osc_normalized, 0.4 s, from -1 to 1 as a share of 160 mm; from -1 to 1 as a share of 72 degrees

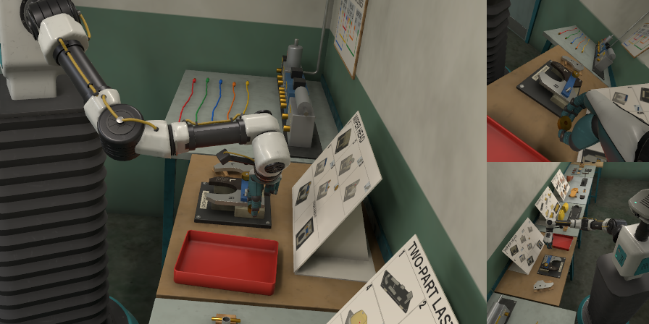R 409 -498 87, -1 1 -100, 45 89 1, 20, tips 15 28 124, 25 64 126, 6 63 125, -10 43 56, -22 42 51. Base. Camera -193 -1529 764, 43 80 -42, 89 -44 9

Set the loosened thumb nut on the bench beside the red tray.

[0.007, -0.004, -0.309, -0.002, 0.000, -0.004, 0.88, 0.000, 0.000, 0.000, 0.000, 0.000, 0.000, 0.000, 0.000, 0.000, 0.000, 0.000, 0.000, 0.000, 0.000, 0.000, 0.000, 0.000, 0.000]
